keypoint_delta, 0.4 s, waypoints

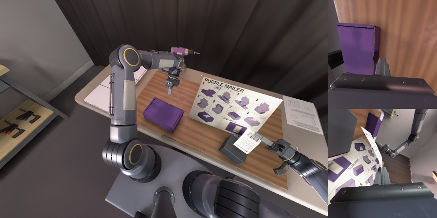R 458 549 187, -74 0 67, -34 -87 -37, 0. L 41 620 517, -12 97 -21, 48 25 84, 0. Base. Camera 761, 0 85 53, 100 0 0

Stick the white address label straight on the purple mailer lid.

R446501517493500495494500494 L476497484516507528506497478 B500500500
